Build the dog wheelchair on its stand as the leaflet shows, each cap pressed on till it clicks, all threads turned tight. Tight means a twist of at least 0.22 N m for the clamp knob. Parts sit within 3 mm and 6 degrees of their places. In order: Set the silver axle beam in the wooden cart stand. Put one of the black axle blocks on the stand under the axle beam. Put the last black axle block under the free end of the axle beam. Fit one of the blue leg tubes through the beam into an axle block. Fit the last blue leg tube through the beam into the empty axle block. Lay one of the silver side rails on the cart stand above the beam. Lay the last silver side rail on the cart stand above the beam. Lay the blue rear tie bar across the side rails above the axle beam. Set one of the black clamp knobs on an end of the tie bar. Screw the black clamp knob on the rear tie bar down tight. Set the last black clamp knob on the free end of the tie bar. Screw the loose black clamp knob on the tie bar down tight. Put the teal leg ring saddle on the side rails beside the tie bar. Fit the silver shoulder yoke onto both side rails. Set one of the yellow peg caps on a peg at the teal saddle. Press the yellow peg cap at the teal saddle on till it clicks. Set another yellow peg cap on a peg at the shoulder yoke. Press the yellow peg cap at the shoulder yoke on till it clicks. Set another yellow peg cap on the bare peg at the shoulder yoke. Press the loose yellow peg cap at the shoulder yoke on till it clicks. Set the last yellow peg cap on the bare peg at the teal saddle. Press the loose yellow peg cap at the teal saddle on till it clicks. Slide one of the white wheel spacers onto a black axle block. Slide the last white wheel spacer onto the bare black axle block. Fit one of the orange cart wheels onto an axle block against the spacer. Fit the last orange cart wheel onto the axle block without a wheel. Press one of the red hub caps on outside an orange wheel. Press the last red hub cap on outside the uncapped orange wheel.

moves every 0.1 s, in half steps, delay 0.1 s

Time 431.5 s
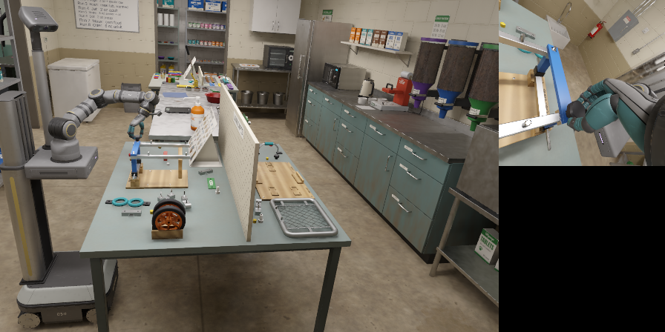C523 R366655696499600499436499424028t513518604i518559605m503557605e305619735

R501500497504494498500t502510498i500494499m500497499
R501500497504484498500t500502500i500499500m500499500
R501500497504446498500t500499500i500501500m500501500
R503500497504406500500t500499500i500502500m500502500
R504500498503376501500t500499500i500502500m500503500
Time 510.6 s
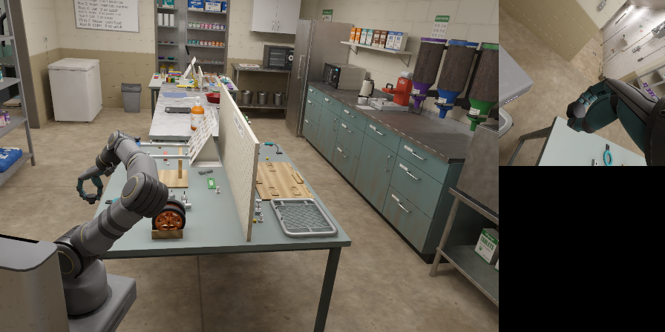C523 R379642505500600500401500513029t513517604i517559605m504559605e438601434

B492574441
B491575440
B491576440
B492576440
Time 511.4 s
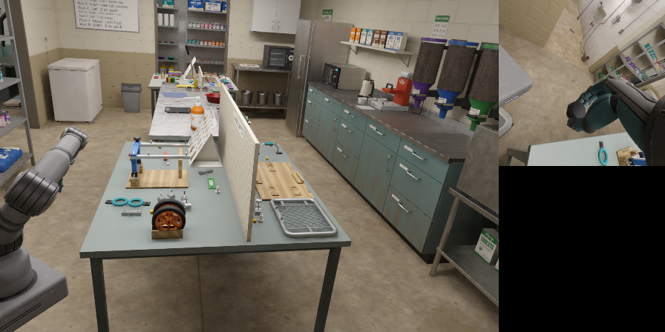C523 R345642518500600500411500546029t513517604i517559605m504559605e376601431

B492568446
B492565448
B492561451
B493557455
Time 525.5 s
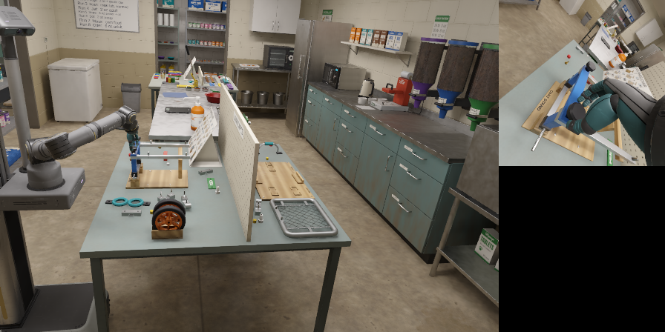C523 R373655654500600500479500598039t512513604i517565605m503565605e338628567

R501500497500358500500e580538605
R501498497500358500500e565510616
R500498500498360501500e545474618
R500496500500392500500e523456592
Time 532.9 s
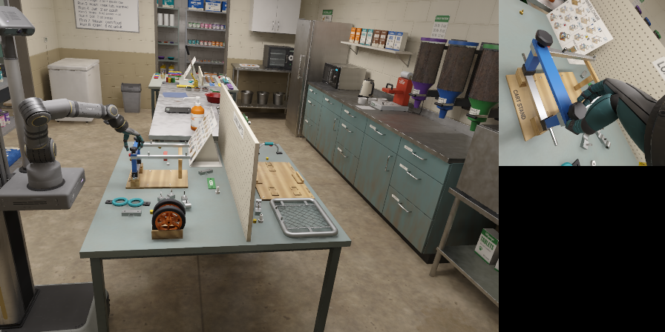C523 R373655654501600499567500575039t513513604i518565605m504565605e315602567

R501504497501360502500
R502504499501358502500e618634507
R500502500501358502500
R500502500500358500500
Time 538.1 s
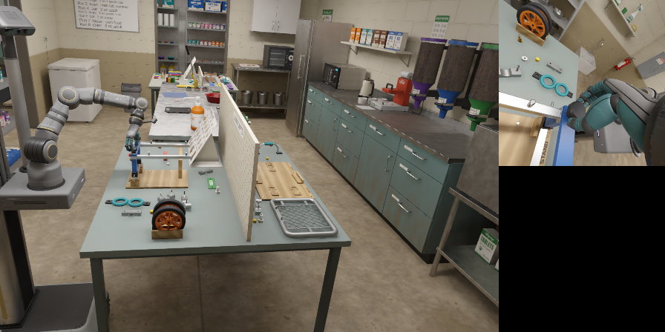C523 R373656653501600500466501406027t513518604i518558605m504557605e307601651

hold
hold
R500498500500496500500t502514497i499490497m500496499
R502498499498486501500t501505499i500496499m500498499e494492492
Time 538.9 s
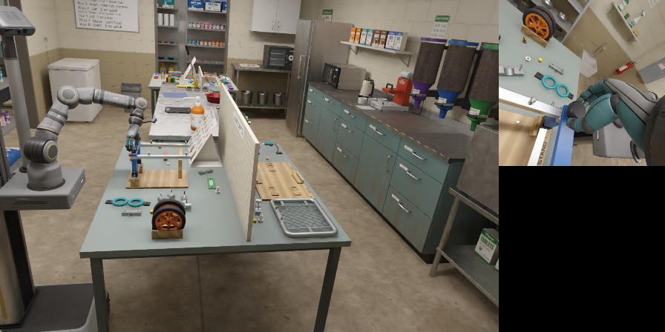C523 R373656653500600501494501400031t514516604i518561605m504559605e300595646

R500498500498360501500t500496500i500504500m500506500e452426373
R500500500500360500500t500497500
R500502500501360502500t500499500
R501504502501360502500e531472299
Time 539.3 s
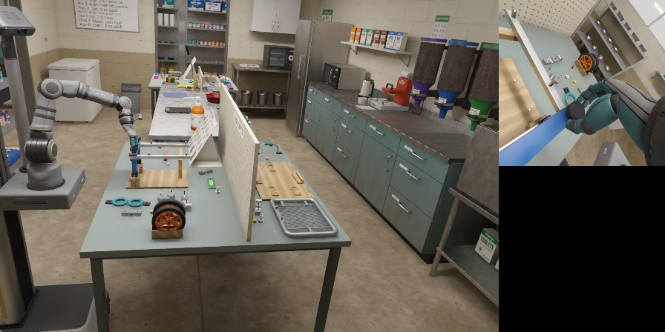C523 R373655653500600500566500425039t513513604i518564605m503565605e294584622

R501504502501360502500
R501500502502360499500e545522306
R501498502502360499500
R500496500502360499500
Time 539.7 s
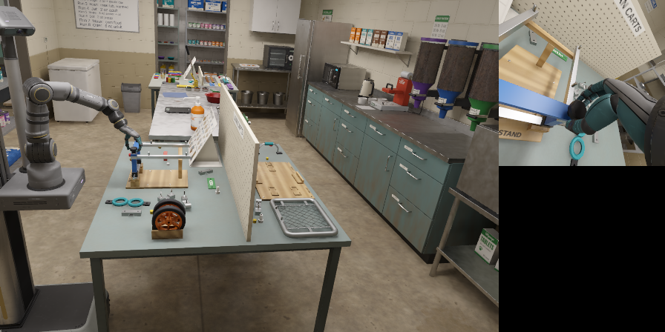C523 R373656654499600500599501486039t513513604i518565605m503565605e300583598

R500498500502362499500
R502498499502362499500
R502500499500360500500
R502502499500360500500
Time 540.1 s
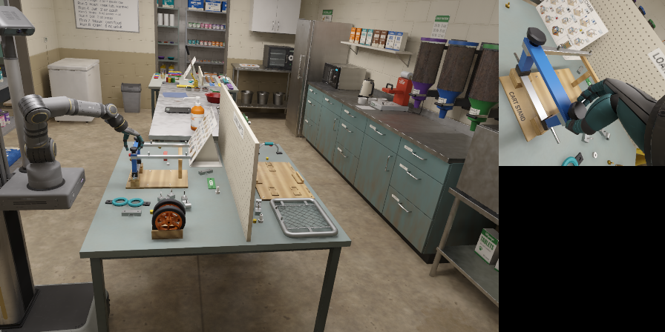C523 R373655654500600500580501560039t513513604i518565605m503565605e311597571

R501504497500358500500e621656467
R499504498500358500500
R499502498500358500500
R500500500500358500500e600578573
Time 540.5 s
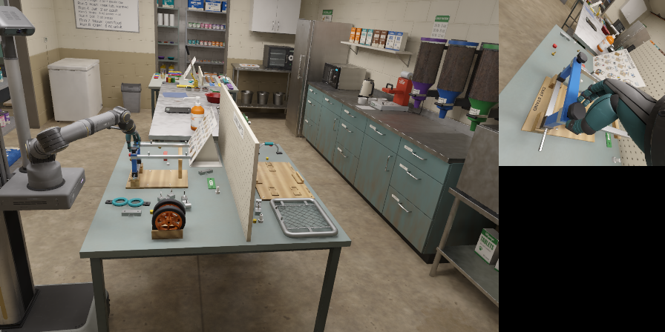C523 R373656653500600499504501600039t513513604i518565605m503565605e335625565

R500500500501358502500
R502500499501358502500
R501500497500360500500e558498614
R501498497500368500500e538464612
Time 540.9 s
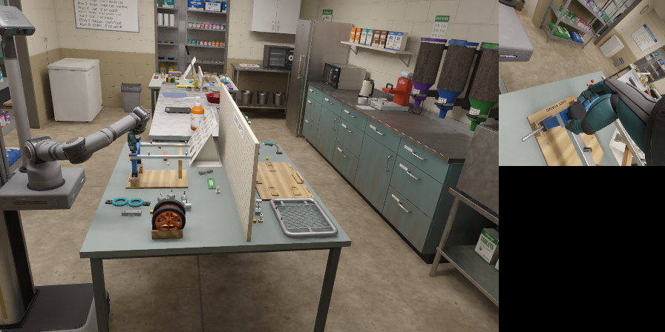C523 R373656653500600500438500578039t513513604i518565605m503565605e346632576

R500496500500404500500
R500494500
R499496498499480498500
R501496497
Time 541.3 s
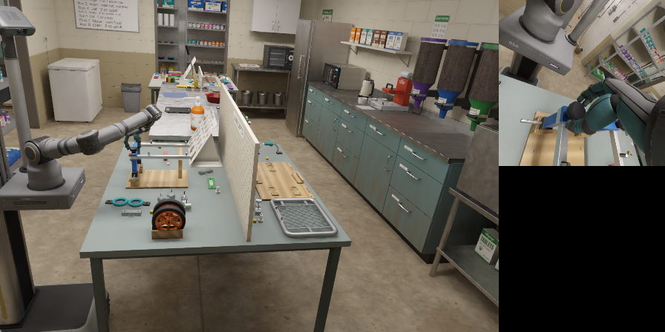C523 R373656653499600500404499530039t513513604i518565605m503565605e350628590

hold
hold
Rt500505500i500495500m500495500
hold
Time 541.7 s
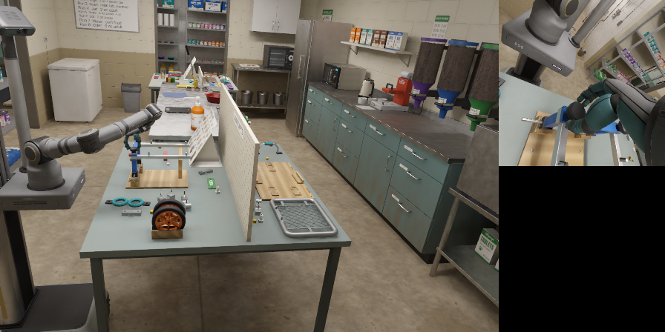C523 R373656653500600500404500527039t513513604i518565605m503565605e350628591

Rt500505500i500495500m500495500
Rt500499500i500494500m500495500
Rm500495500
Ri499500500m500495500
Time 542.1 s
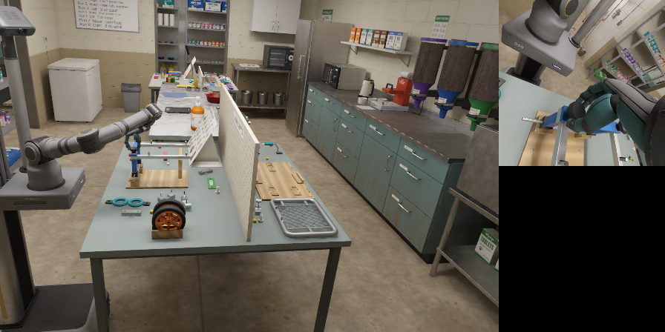C523 R373656653500600500404500527031t513515604i518559606m504559605e350627591

Rt500505500i499497499m500500499
Rt500513498i499492498m500499499
Rt501519496i500488497m500496498
Rt501517496m500495498
R500500500500524500500t502517496i500487496m500494498e485476480
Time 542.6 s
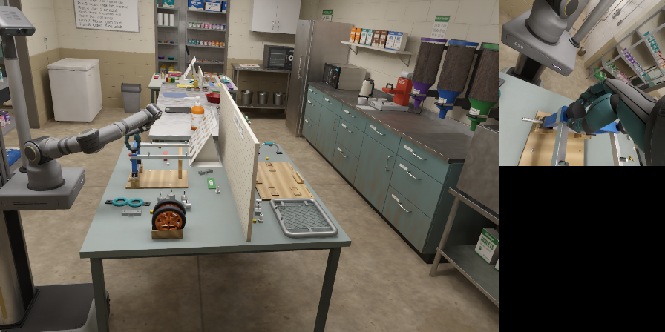C523 R373656653500600500404500527028t513517604i518558605m503557605e350628591

R499500498500566500500
R499500498500608500500
R499500498500630500500t502518496i499487497
R499500498500640500500t503520495i499486496m500494498
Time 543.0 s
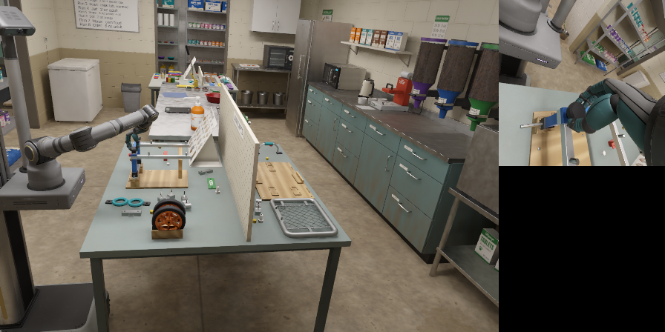C523 R373656653501600499427501568028t512517604i518557605m503557605e344621580

R500500500503642501500
R500500500503642501500
R499500498503642501500
R499500498502642499500
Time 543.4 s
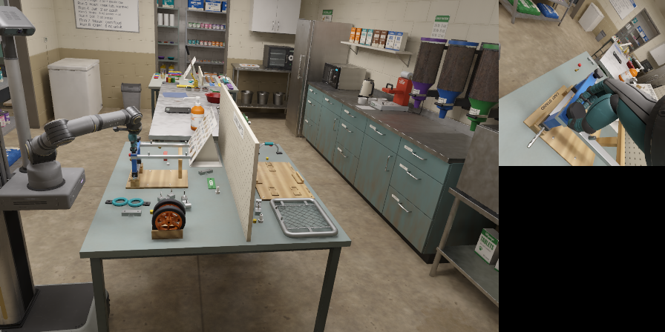C523 R373656654500600499498501600028t511517604i518557605m503557605e326609568

R499500498502642499500
R499500498502642499500e351376601
R499500498502642499500
R499502498500642500500
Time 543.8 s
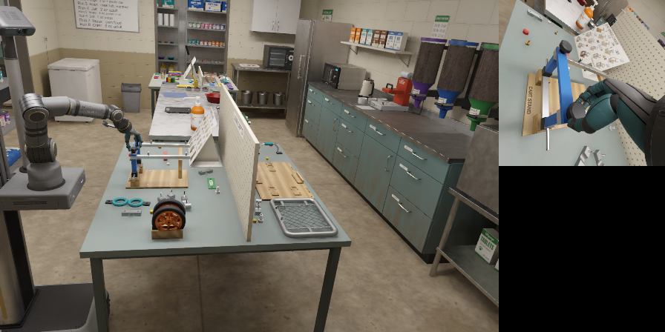C523 R373655654500600500570500571028t512517604i519558606m503558605e302589581

R500506500500640500500e435452625
R502506499500638500500e485476599
R504504498500638500500e513488590
R504504498499642498500
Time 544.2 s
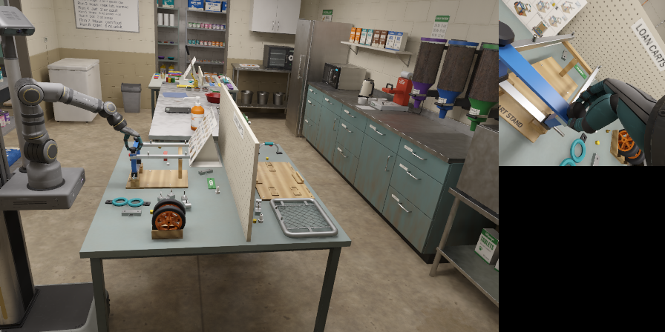C523 R373656653498600500599502511027t512517604i519557606m503557605e294583596

R502502499498644496500
R499500498498644496500e496516668
R499500498497642497500t504519496
R498500501497642497500e507554673
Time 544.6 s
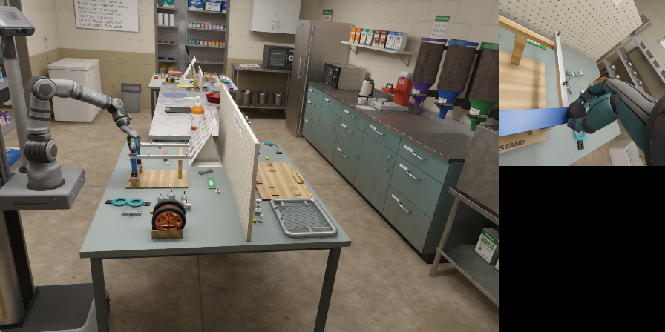C523 R374656653499600501570501428027t513517604i519557605m503557604e296584623

R498500501499642498500
R498502501500642500500
R500502500500642500500e573578593
R501502502498620501500
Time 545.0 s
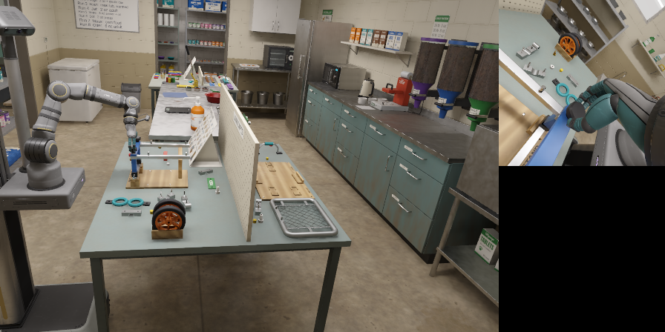C523 R373656653501600501507501400028t513517605i519557605m503557605e299592641

R501502502498578501500
hold
hold
R501502502501504502500
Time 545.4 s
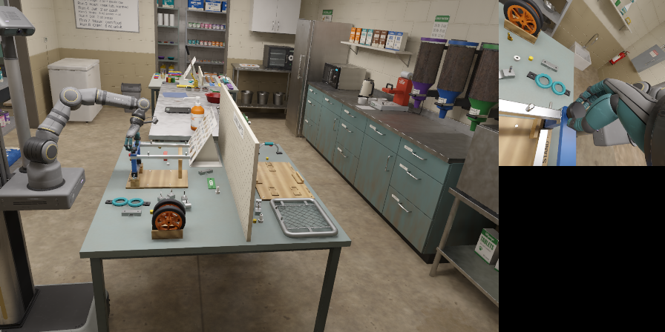C523 R373656653501600500464500407028t512517605i519557605m503557605e308600649

hold
hold
R502500499500500500500
hold
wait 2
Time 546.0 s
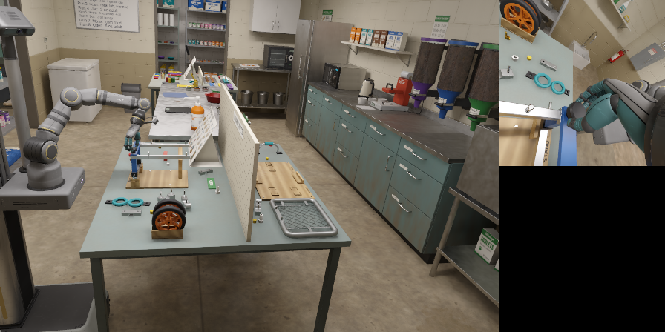C523 R373656653500600500462500407028t513517605i518557605m504557605e308601649

R502500499t504520495m501494499
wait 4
R502500499500496500500t502510498i499493498m500497499
R503502501501484502500t499500500i500499500m500499500
R503502501501448502500t500499500i500501500m500501500
R503502501501408502500t500498500i500501500m500502500e444454465
R501502502500376500500t500498500i500502500m500502500
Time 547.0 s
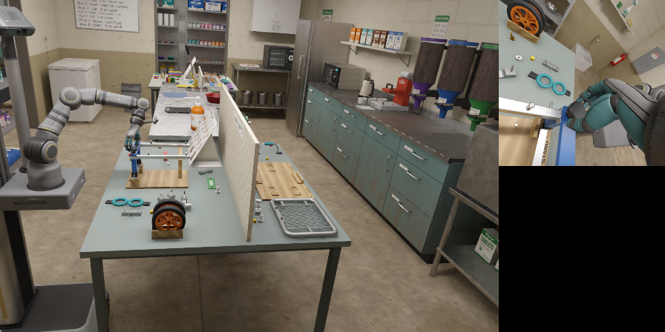C523 R373656653500600500471500404030t513516605i518559606m503558606e307600649

R501500502500362500500t500497500i500502500m500503500e434426404
R501500502500360500500t500497500i500506500m500506500
R501500502498360501500t500499500i500504500
R501502502500360500500m500503500
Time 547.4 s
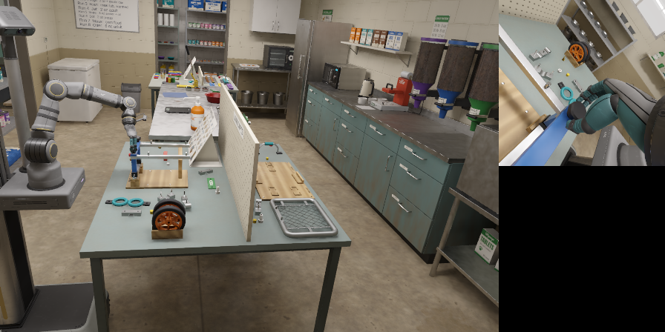C523 R374656653500600500550500413038t512513605i518564606m503564606e295586630

R501504502500360500500e521470310
R501504502501360502500t500501500i499500500
R501500502500360500500
R499498503502360499500e538536326
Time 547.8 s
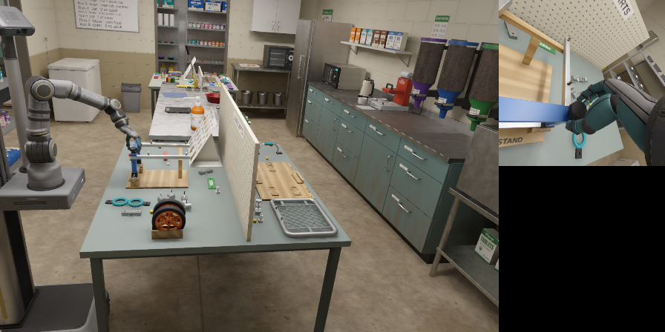C523 R373657654499600499597501475039t512513605i518565606m503565606e299583599

R498498501502360499500
R500498500502360499500
R501498497500360500500
R501500497500360500500
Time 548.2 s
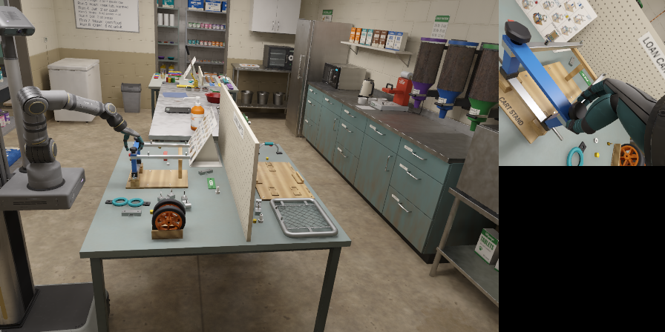C523 R373656654500600500590500543039t513514605i517565606m503565606e306590579

R502502499500360500500
R502504499501358502500
R502504499501358502500e621638504
R502504499501358502500
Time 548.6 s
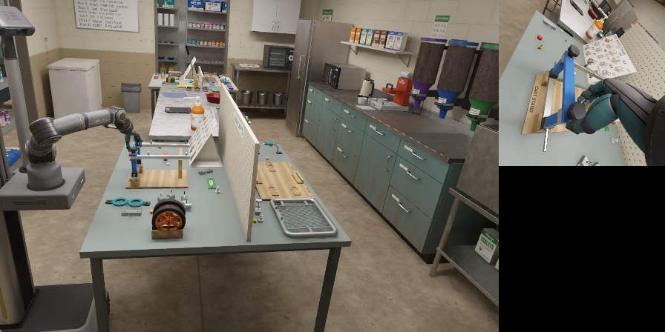C523 R373656654500600499533501594039t513514605i517565606m503565606e325614563

R500502500500358500500
R499500498500358500500e590556592
R499498498500358500500
R501498497500358500500
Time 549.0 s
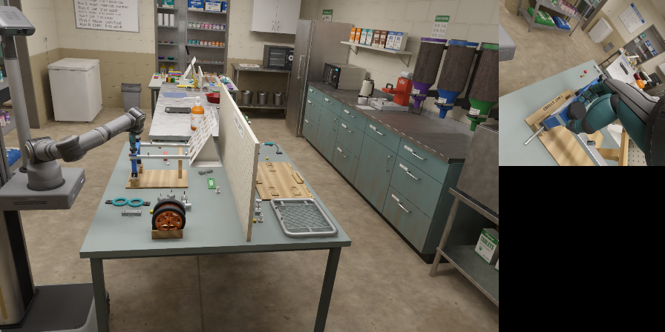C523 R373657653500600500446500584039t513514605i517565606m503565606e345631576

R502498499500366500500e540476613
R500498500500404500500
R499494498500448500500
hold
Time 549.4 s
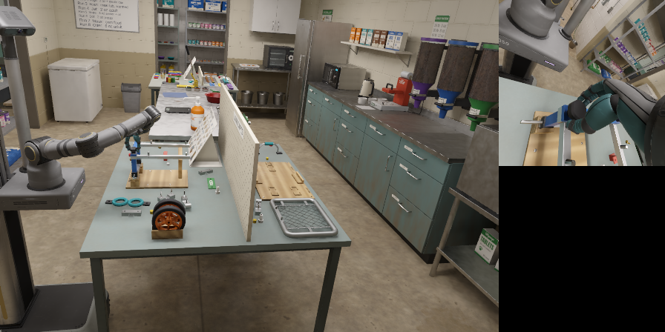C523 R373657654500600501405500531039t513514605i517565606m503565606e351629591

hold
hold
hold
Rt500505500i500493500m500494500
hold
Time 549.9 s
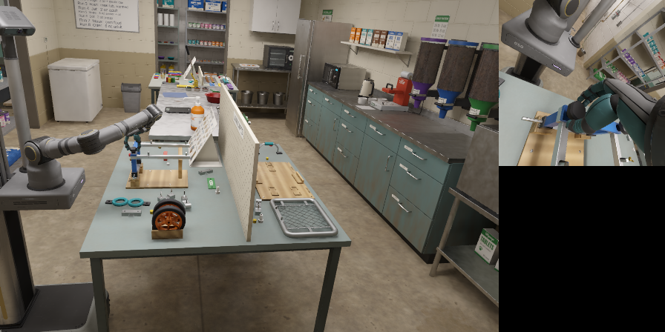C523 R373656653500600500404500527039t513514605i517565606m503565606e351628591

Rt500505500i500493500m500494500
R500500500t500499500i500498500m500494500
Ri500498499m500494499
Rt500502499i500496499m500499499
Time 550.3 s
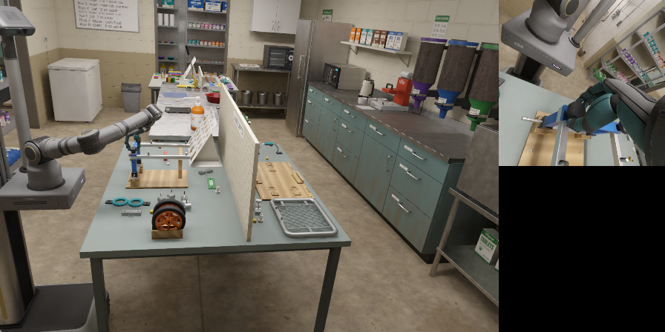C523 R373656653500600500404500527030t512515605i518559606m503557606e351628591

R502500499t501511498i500492498m500498499
Rt501518496i500488497m500496498
Rt502521495i499485496m500494498
Ri499485496
R500498500500522500500e486476482
R500498500499566498500m501494498
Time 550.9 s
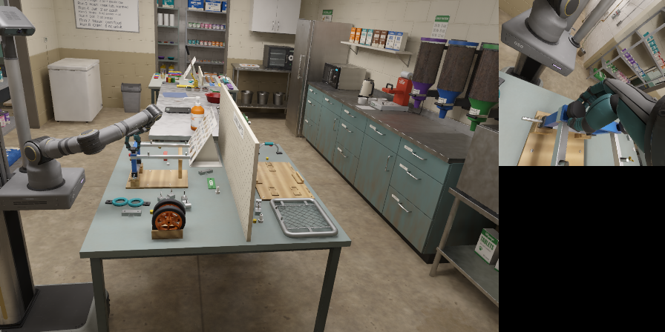C523 R373656653500600500404500527027t512518604i518558606m503557605e351628591

R499500498497606499500
R499500498499632498500
R499498498500640500500
R499498498502642499500
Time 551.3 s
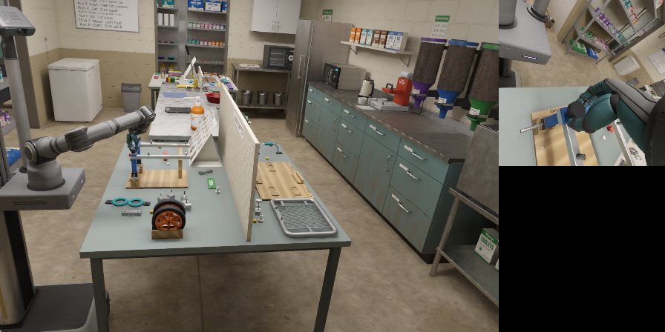C523 R373656654501600499434502575027t512517604i518558606m504557605e344622580

R499498498503642501500
R499500498503642501500
R499498498503642501500
R500498500502642499500
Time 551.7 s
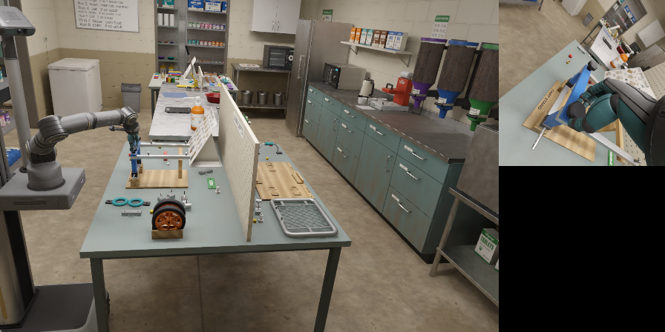C523 R373656654500600499508501600027t511518604i518558606m504557605e327610568

R500498500502642499500e352374598
R500498500502642499500
R500502500500640500500
R497506499501638502500e432450628
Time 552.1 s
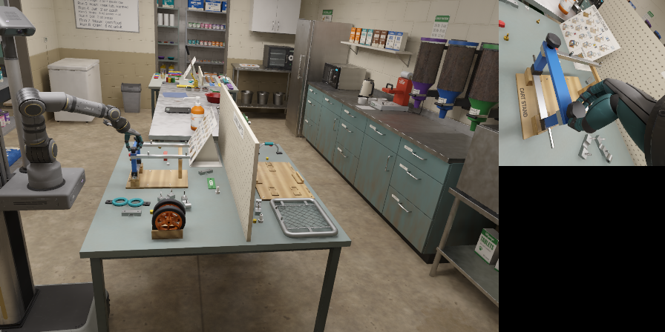C523 R373656654500600500583500556027t512518604i518558606m504558605e298586586

R499508498500638500500t504519495e481474601
R502504499499640498500e512488590
R503502501498642496500
R502500499498642496500
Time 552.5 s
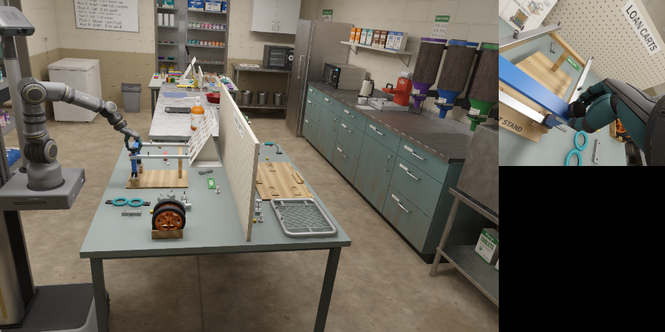C523 R373656653498600501600502491027t512518604i518558606m504557605e295582599

R500498500498642496500e491516672
R500498500499642498500
R501498502497642499500e505554678
R501498502499642498500
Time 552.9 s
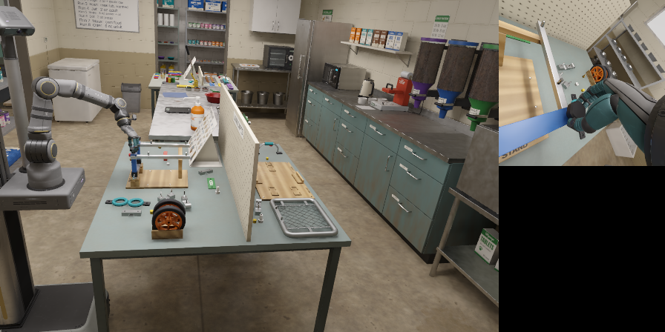C523 R373656653500600501563501422027t512517604i518558606m504557605e295584623

R501500502500642500500e556576624
R499500503500642500500
R499500503498622501500
R501500502499578503500t505520495
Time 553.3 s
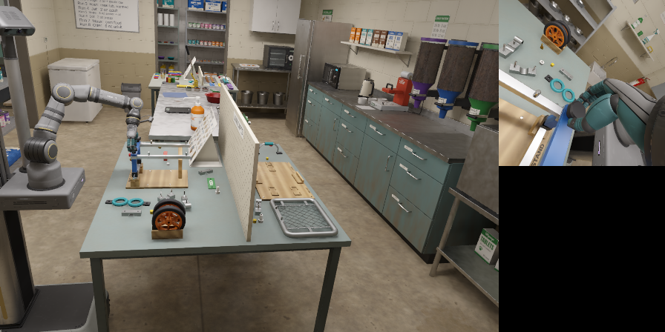C523 R373656653501600501479501402027t512517604i518558606m504557605e304598648

R500500500501538502500
hold
hold
hold
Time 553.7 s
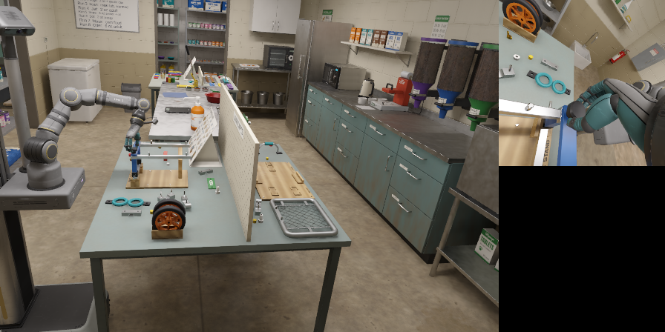C523 R373657653501600501463501407027t513517604i518558606m504557605e307601650

R502500499498496501500t503516496i499488497m500496499e502498495
R502500499498486501500t501506499i500495499m500498499
R502500499498450501500t500499500i500501500m500501500
R502500499501408502500t500499500i500501500m500501500e445454462
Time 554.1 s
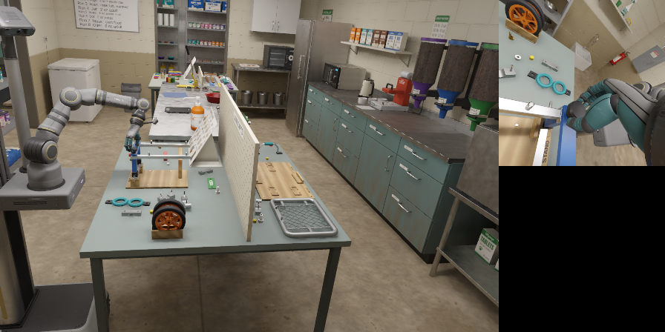C523 R373657653500600500471500404029t514516604i518559606m504557605e306600649

R502498499501378502500t500498500i500501500m500502500
R503498501500364500500t500498500i500501500m500502500e434426404
R503498501498360501500t499495500i500505500m500506500
R503500501498360501500t499497500i500506499m500506500
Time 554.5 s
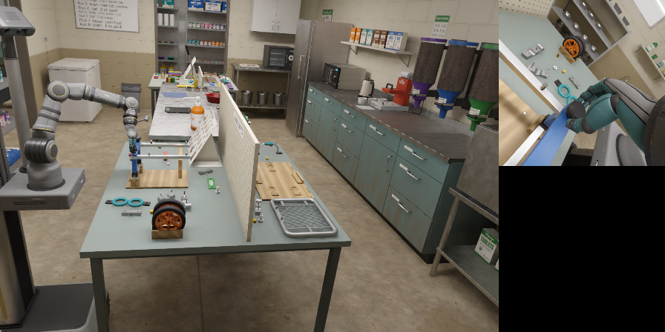C523 R373656653500600500541500409035t514514605i518562606m503561605e296589636

R500502500500360500500t499499500i500504499
R500504500500360500500i500501500e525470304
R501504502501360502500t500501500
R501500502500360500500t500501500i500499500
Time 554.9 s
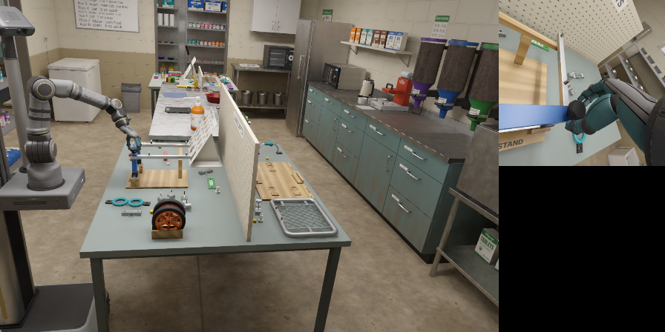C523 R373657653499600499590500457040t513512605i518566605m503565605e296582615

R499496503502360499500e540538325
R500498500502360499500
R499498498502360499500
R501500497500360500500
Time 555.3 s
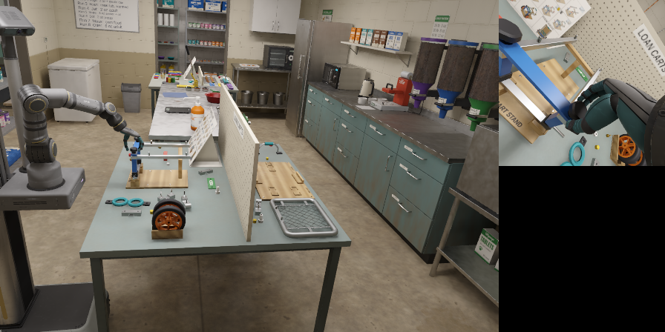C523 R373656654500600500590500544039t513513605i518565605m503565605e306590578

R502500499500360500500
R502502499500360500500
R502504499501360502500
R500504500501358502500e620638507
